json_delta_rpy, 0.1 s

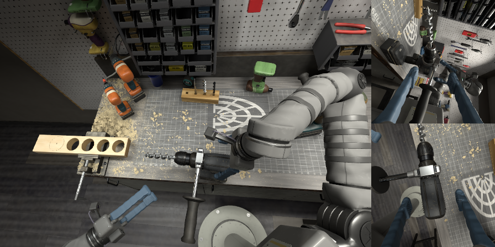R 368 -109 298, 25 18 -95, 69 -72 5, 100. L 423 148 265, 8 -99 -11, 10 -10 99, 68. Camera 267 27 898, 41 -17 -90, -58 -81 -11

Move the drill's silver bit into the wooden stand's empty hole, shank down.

{"right": {"position": {"x": 14.1, "y": 13.4, "z": 7.1}, "rotation": {"roll": -2.9, "pitch": 2.3, "yaw": -0.2}, "grip": 0.73}, "left": {"position": {"x": -1.5, "y": 6.8, "z": 3.6}, "rotation": {"roll": 0.5, "pitch": 0.5, "yaw": 0.0}}}
